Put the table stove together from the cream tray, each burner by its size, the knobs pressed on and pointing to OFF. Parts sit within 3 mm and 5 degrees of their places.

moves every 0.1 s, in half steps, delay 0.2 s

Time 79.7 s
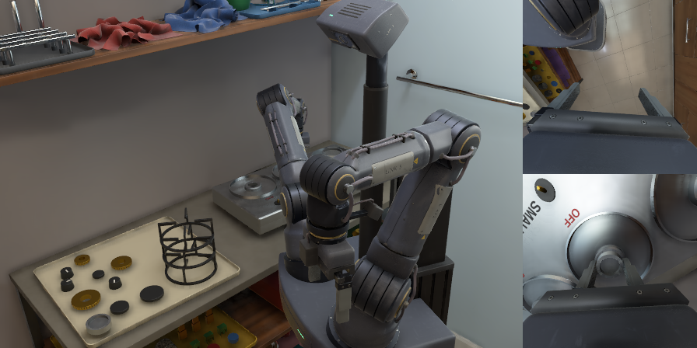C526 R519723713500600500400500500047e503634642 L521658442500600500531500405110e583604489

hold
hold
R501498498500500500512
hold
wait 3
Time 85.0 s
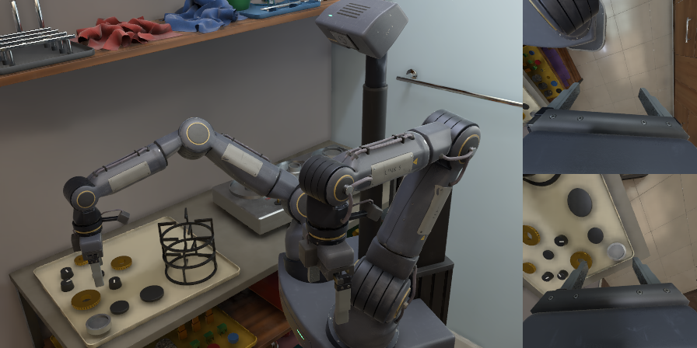C526 R385709534501600500530500405083e450634579 L520658442500600500531500405110e583604489

R490572487499494502500
R496558494
R499544497
R500536500
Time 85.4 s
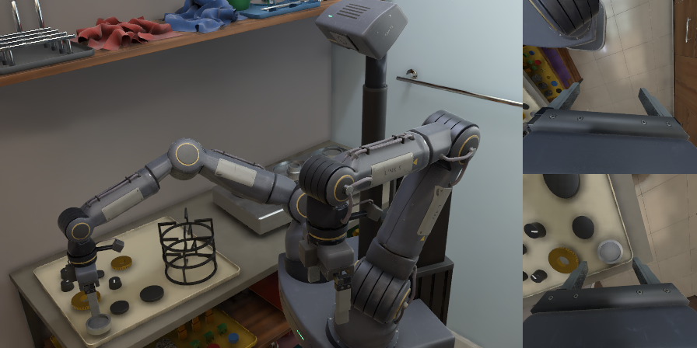C526 R381726529500600500537500407083e443646573 L520658442500600500531500405110e583605489

R502528501
R502514501500500500500
R502502501
hold
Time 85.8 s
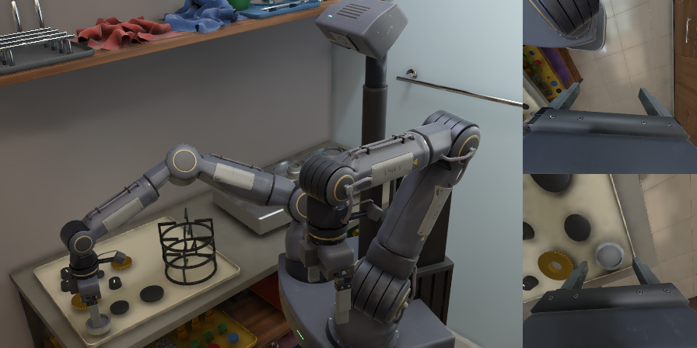C526 R381734529500600500537500407083e441650573 L520658442500600500531500405110e583605489

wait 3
R504500501
hold
R503498503
hold
hold
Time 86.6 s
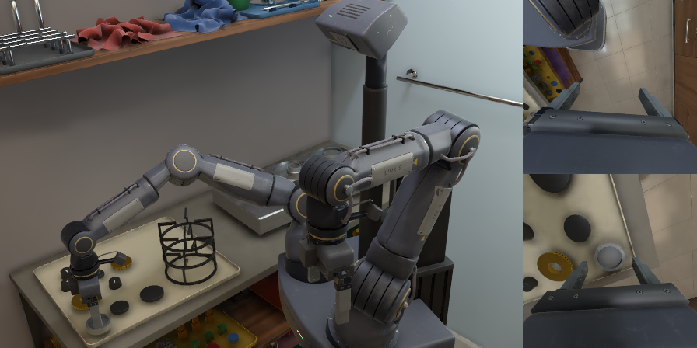C526 R381734529500600500537500407083e441650573 L520658442500600500531500405110e583605489

hold
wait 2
R502510501
R503522499
R504532501
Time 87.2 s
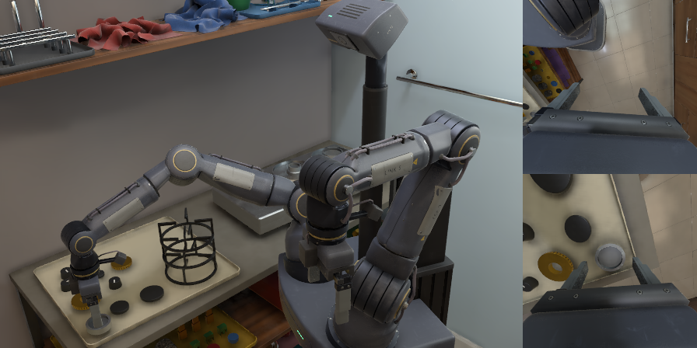C526 R381734529500600500537500407083e441650573 L520658442500600500531500405110e583605489

R502536501
R502526501
R502514501
hold
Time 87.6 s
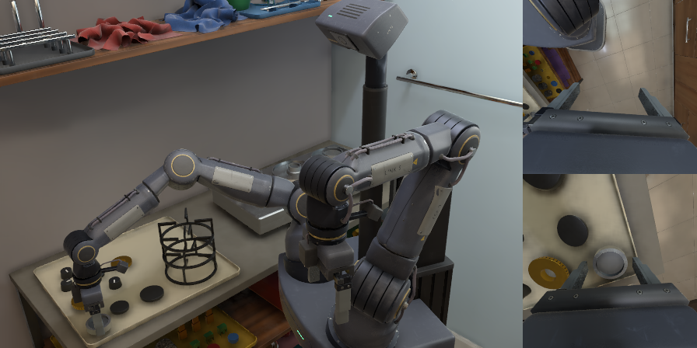C526 R381741529500600500537500407083e440653572 L520658442500600500531500405110e583605489

hold
R500498500500500500470
hold
hold
hold
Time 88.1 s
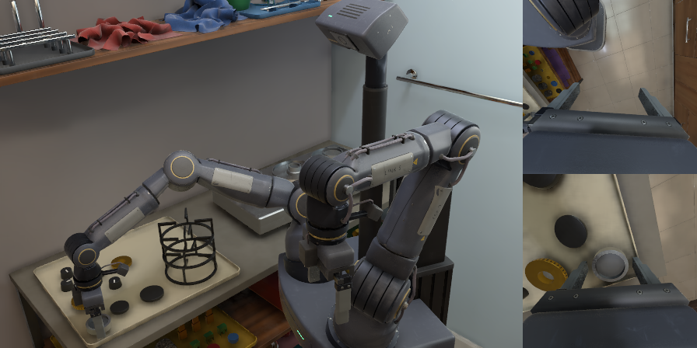C526 R381743529500600500537500407083e440654572 L520658442500600500531500405110e583605489

hold
hold
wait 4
R504476501
R503454503
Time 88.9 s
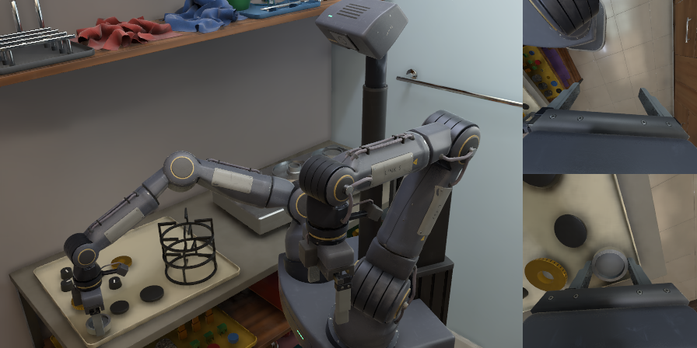C526 R381743529500600500537500407063e440654572 L520658442500600500531500405110e583605489

R500428511500506500500
R498412521500512500500e514464519
R497410540500514500500
R498418558500516500500
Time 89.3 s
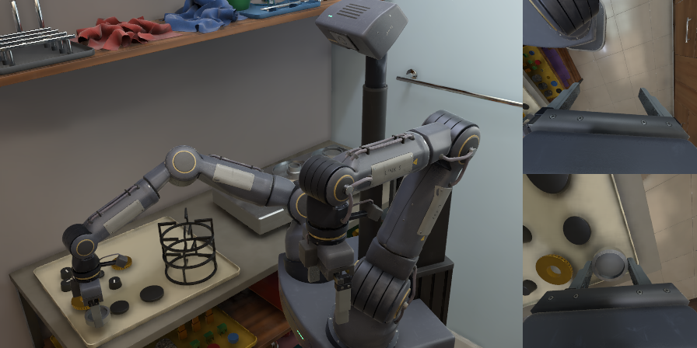C526 R381734530500600500536500407063e442649573 L520658442500600500531500405110e583605489

R500432575500520500500
R501442589500522500500
R506458597500522500500
R512470600500524500500
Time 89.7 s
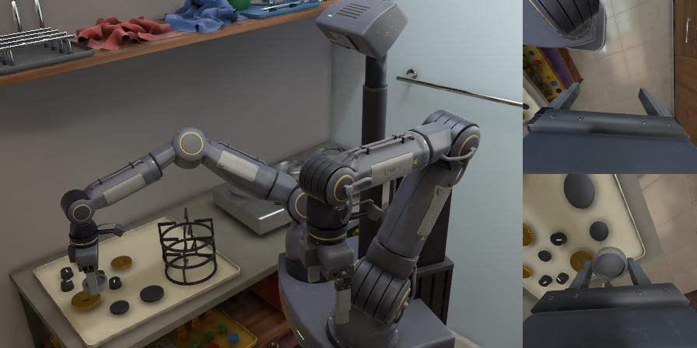C526 R380716542500600500524500403063e446640581 L520658442500600500531500405110e583605489

R520476605500526500500
R525478603500526500500
R529482600500526500500
R534486602501526498500
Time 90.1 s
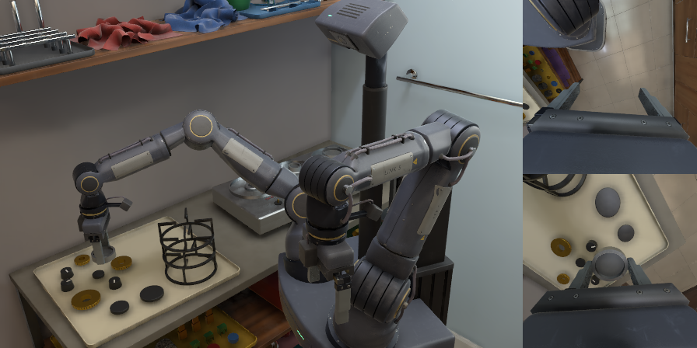C526 R383709564500600500505500400063e453633593 L520658442500600500531500405110e583605489

R539490600501526498500e543476548
R544492600500528500500e547476545
R545494596502530501500e549476539
R549494593500528500500e546478531
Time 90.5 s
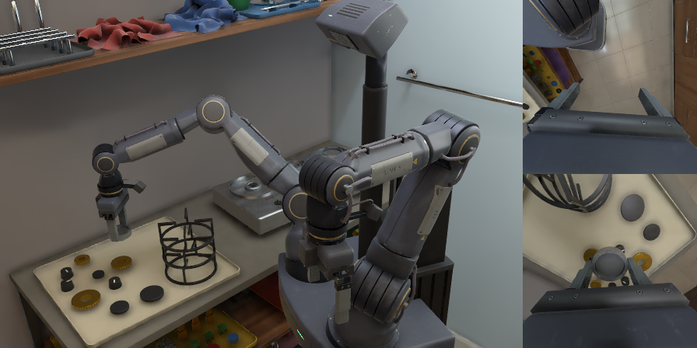C526 R389707586500600500485500401063e463626604 L520658442500600500531500405110e583604489

R551496594500528500500
R554498595500530500500
R556498592500530500500
R558500590501530498500
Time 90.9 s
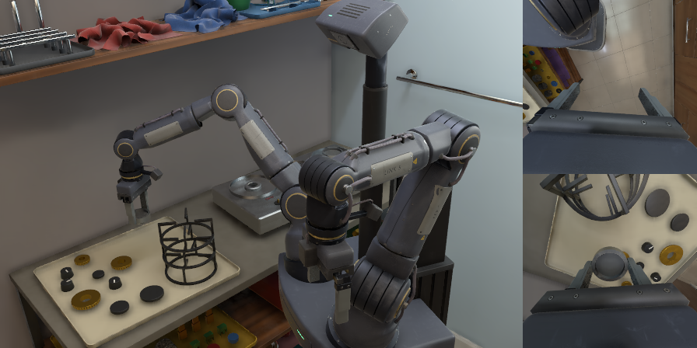C526 R400706607500600500464500407063e474621611 L520658442500600500531500405110e583605489

R561502589501530498500
R562504587502528501500
R564504586502528501500
R566504583500528500500
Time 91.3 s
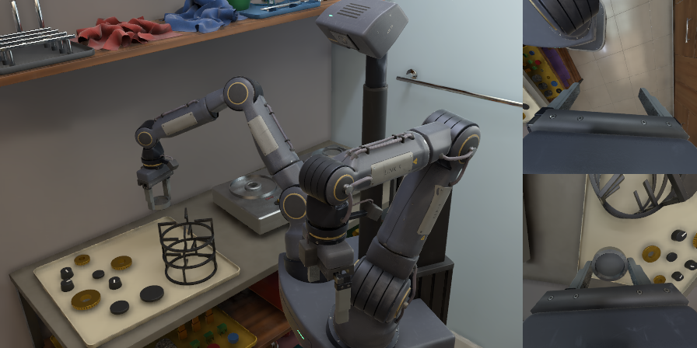C526 R412707627501600500444500417063e483617615 L520658442500600500531500405110e583605489

R568506583500528500500
R569508580500526500500
R571508576500524500500
R575508576501526498500
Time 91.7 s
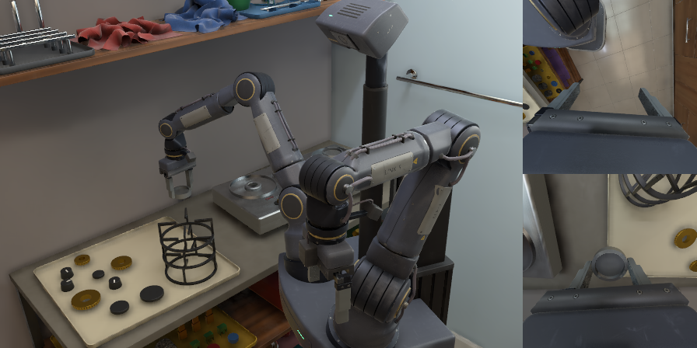C526 R426708646500600500427500431063e490615617 L520658442500600500531500405110e583605489

R577506572501524498500
R581508572502524501500e524500514
R582508563502522501500
R586508559500520500500
